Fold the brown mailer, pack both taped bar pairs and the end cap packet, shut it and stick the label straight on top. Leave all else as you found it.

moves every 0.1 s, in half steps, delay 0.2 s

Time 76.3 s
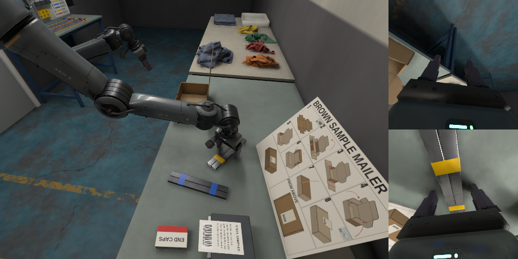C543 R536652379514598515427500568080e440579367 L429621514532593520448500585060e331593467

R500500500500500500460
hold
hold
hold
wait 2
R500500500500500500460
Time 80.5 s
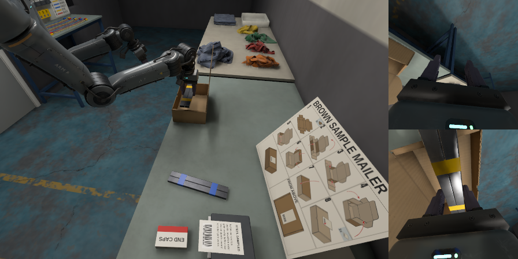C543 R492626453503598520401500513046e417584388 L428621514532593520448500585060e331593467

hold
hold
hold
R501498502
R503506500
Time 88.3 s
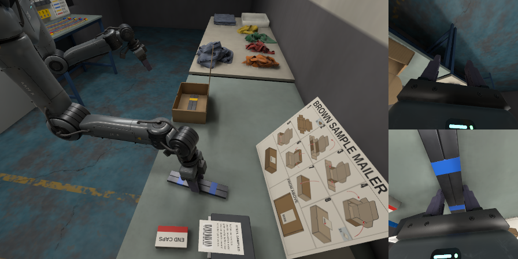C543 R504648339520598494528500596046e404593356 L428621514532593520448500585060e331593467

R466422559500446500500
R454450581500444500500
R447476591500442500500
R448492596501444502500
R452498600501444502500
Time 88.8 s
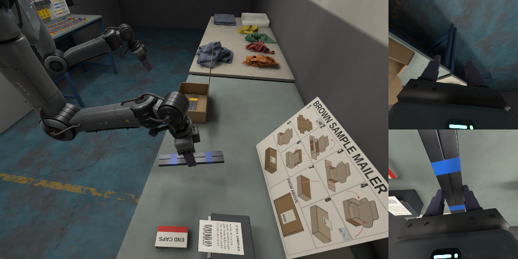C543 R497625351521598503486500599046e398593358 L429621514532593520448500585060e331593467

R459498605500444500500
R470500606500444500500
R483500608502444499500
R497498612503444500500
R508500610500446500500
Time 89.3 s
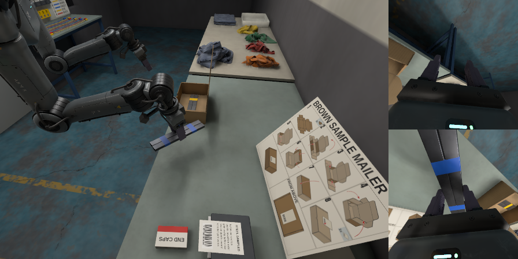C543 R484624379516598513436500577046e388593366 L428621514532593520448500585060e331593467

R514500607500446500500
R516500606500446500500
R515500609502446499500
R515500609502450499500
R517500607501470502500
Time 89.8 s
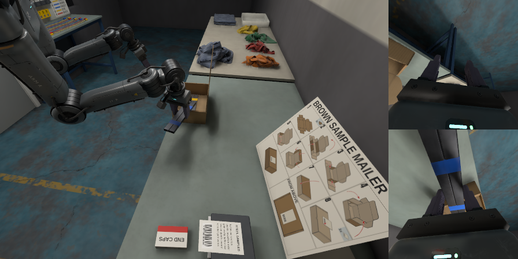C543 R486625409507598519406500533046e397591375 L428621514532593520448500585060e331593467

R517500607
R516500606
R514500604
R516500603
R515498593
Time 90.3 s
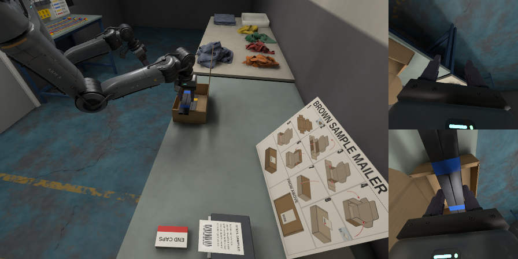C543 R490625440501598520400499510046e412586385 L429621514532593520448500585060e331593467

R510498557
R504498523
R501500504
hold
hold
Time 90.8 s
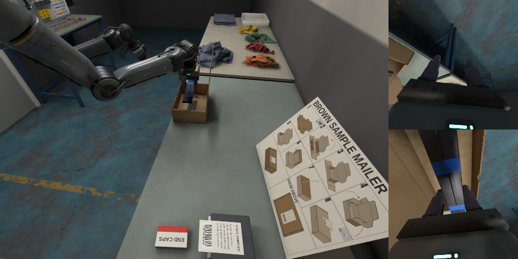C543 R493626459502598521400500510046e421580393 L429621514532593520448500585060e331593467

hold
R510536496
R519574497
R514590495
R506584498
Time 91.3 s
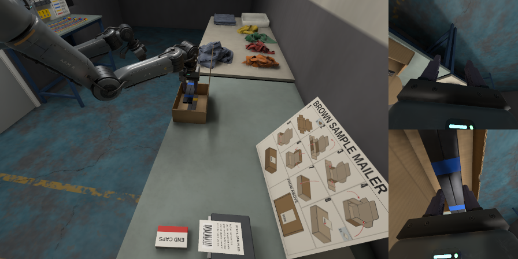C543 R493626460502598521401500510046e422580392 L428621514532593520448500585060e331593467

R502562499
R500534500499500498518
R500512500
hold
hold
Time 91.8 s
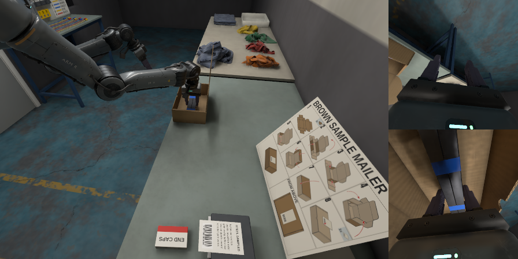C543 R496648459502598520401500510046e425579391 L428621514532593520448500585060e331593467

hold
hold
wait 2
R500460500
R498418501
R494404502
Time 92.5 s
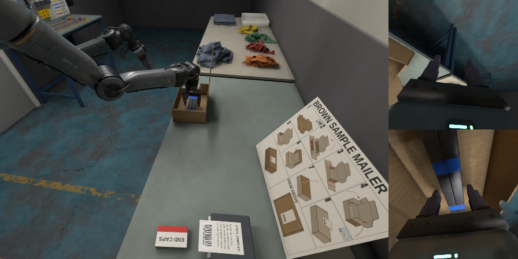C543 R496648459502598520401500510064e425579391 L429621514532593520448500585060e331593467

R486412493500502500516
R482444455500512500500
R480480411501522502500
R480496390501526502500
R480496390498526501500
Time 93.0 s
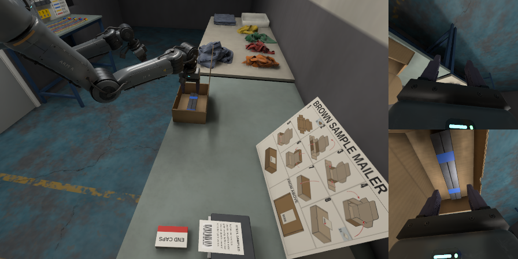C543 R493627455504598521401501514064e419582390 L429621514532593520448500585060e331593467

R483496393498528501500
R483496393500528500500
R482498391500528500500
R482498391498528501500e453514456
R485496391498526501500
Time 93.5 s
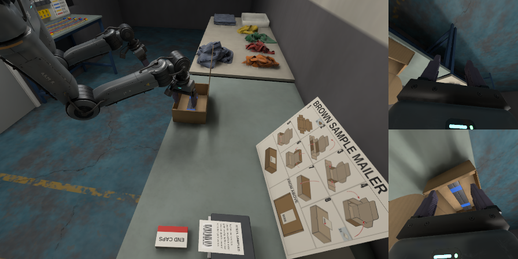C543 R488625425508598520408500539080e403590376 L429621514532593520448500585060e331593467

R489496390500526500500
R492500390500528500500
R493502392497528500500
R497502391497528500500
R502504390500528500500
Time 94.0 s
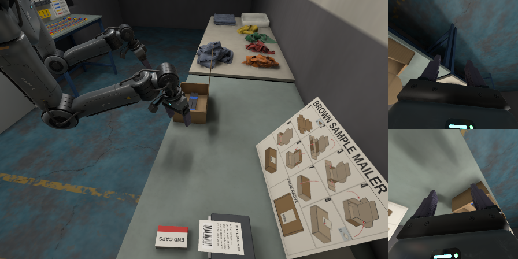C543 R484624394513598517422499562080e391593368 L429621514532593519448500585060e331593467

R503504391500526500500
R502504392500526500500
R502504390498528501500
R502504390498528501500
R503504388499528498500
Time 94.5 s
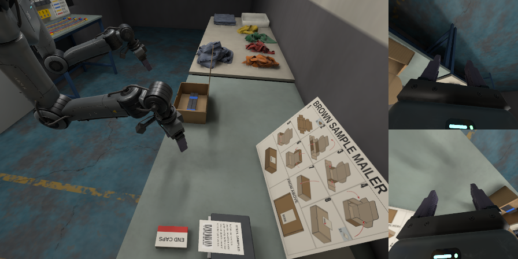C543 R484625364517598513440499580080e388592369 L429621514532593520448500585060e331593467

R503504391499528498500
R503504391498528501500
R503504388498528501500
R503502388497526500500
R502504390500526500500
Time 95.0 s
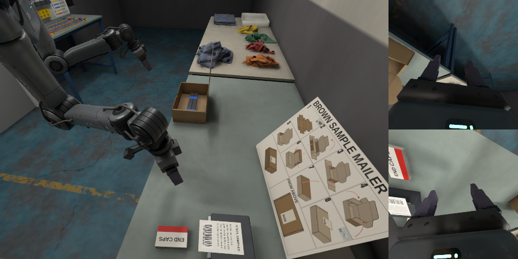C543 R485627333519598508464499593080e395593368 L428621514532593520448500585060e331593467

R502512390500528500500
R503520397497528500500
R500544418497528500500
R499564445500526500500
R500548473500516500500
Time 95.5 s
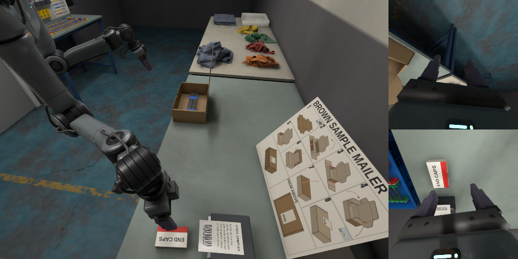C543 R485629302521598502490500599080e407592359 L429621514532593520448500585060e331593467

R502520490
R500506497
R500502500
hold
hold
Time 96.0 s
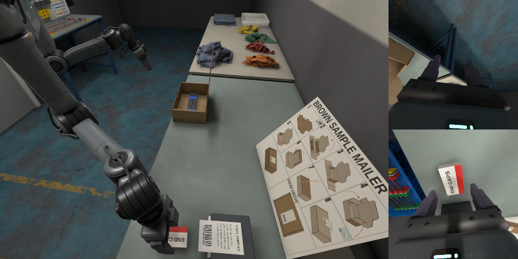C543 R485639294521598500502499600080e410592357 L429621514532593520448500585060e331593467

R501520502
R501542502
R500554503
R498552501
R498532501
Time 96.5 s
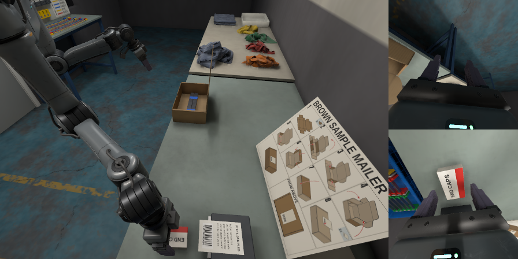C543 R486645294521598500502500600080e410592358 L429621514532593520448500585060e331593467

hold
hold
R500500500500500500472
hold
hold
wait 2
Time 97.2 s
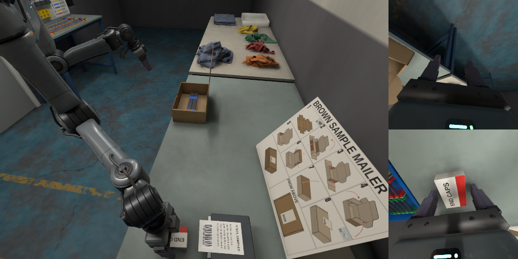C543 R485651294521598500502500600080e411592359 L429621514532593520448500585060e331593467

hold
hold
hold
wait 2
R500456500
R500412503500498500500
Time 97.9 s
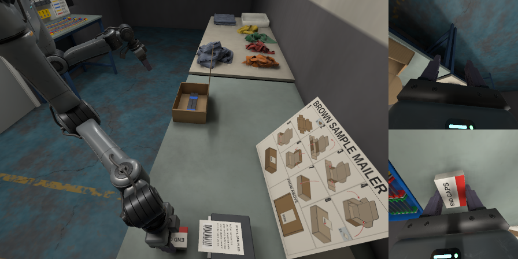C543 R485651294521598500502500600054e411592359 L429621514532593520448500585060e331593467

R501398513500488500500
R501404531500478500500
R499424559500474500500
R499448584500474500500
R498474598501474502500e463504522
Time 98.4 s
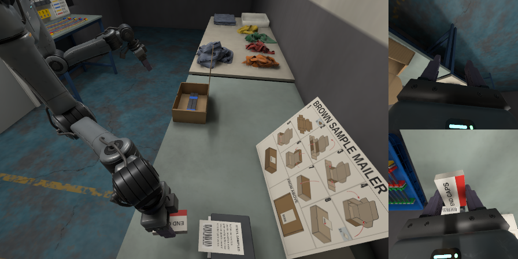C543 R486628299521598502491500600054e408592358 L429622514532593520448500585060e331593467

R497492603501474502500
R499498605500474500500
R499500605500474500500
R499502605503474500500
R499502605503474500500
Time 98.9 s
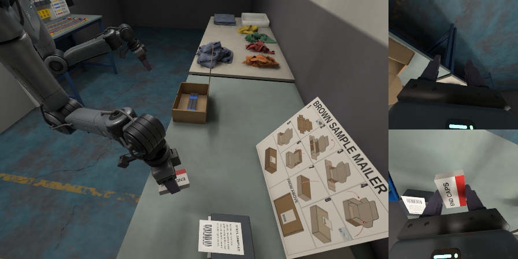C543 R485623327520598506467501594054e398593364 L429621514532593520448500585060e331593467

R499500605500476500500
R497500603500474500500
R499502605502474499500
R500502606502474499500
R500500603500474500500
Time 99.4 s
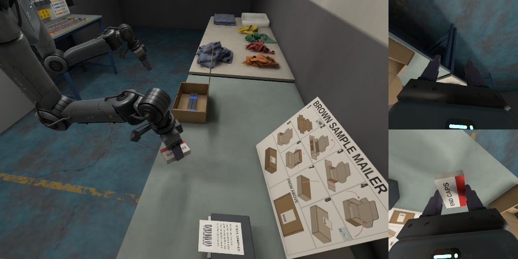C543 R484623356517598511444500583054e390593367 L428621514532593520448500585060e331593467

R499500602501474502500
R499500602501476502500
R503500604502476499500
R506500604502474499500
R506502604501474502500
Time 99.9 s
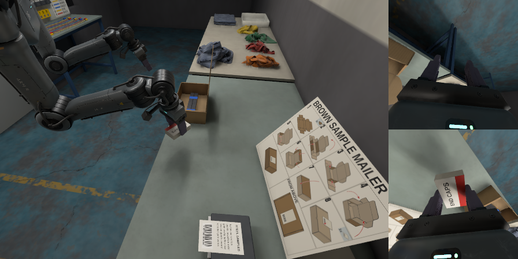C543 R484624386514598515426500567054e389593367 L429621514532593520448500585060e331593467

R509500604500474500500
R511500604502474499500
R514502602502474499500
R516500603501474502500
R517500602501476502500
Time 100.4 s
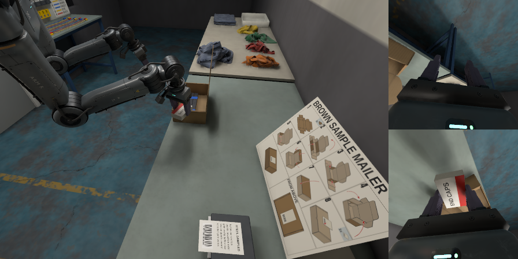C543 R486624415510598518412500547054e398592371 L429621514532593520448500585060e331593467

R516500603502476499500
R514500602502474499500
R516500600500474500500
R517500599500476500500
R515500590502476499500
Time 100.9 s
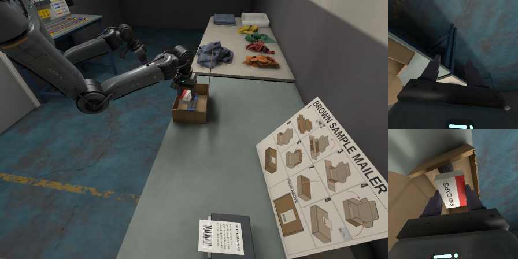C543 R491625443505598520403500524054e411587383 L428621514532593520448500585060e331593467

R508500554
R503500521500496500500
hold
hold
hold
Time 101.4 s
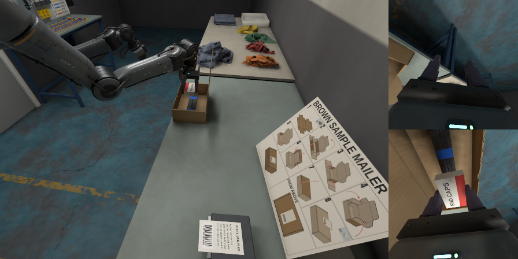C543 R493625459502598520401500510054e421580393 L429621514532593520448500585060e331593467

R509532498
R517566495
R512578495
R504572499502500499500
R500554500
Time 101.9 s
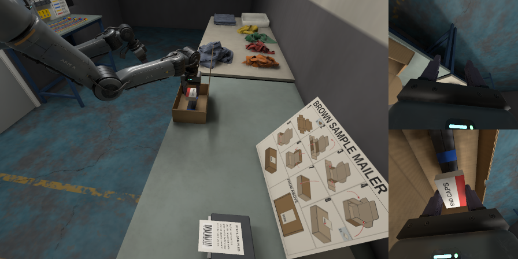C543 R496634459502598520401500510054e423580392 L429621514532593520448500585060e331593467

R500530500500500500520
R500512500
hold
hold
R500500500
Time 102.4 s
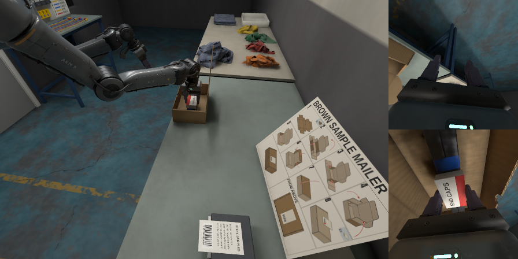C543 R496644459502598521401500510054e424579391 L429621514532593520448500585060e331593467

hold
hold
hold
R497466500
R496432501
R493420501
